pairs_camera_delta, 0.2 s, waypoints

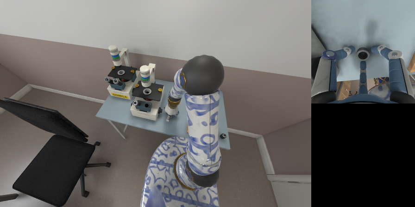R 108 96 783, -1 56 83, 58 67 -46, 45, tips 0 -31 147, 27 16 147, -26 15 146. Base. Camera 717, 0 -56 -83

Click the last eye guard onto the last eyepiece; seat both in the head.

position x=+0 y=+0 z=+0 grip=-6 thumb thumb_x=+0 thumb_y=+4 thumb_z=+0 index index_x=-3 index_y=-2 index_z=+0 middle middle_x=+3 middle_y=-2 middle_z=+0 | base forward=+0 left=+0 turn_left=+0.0
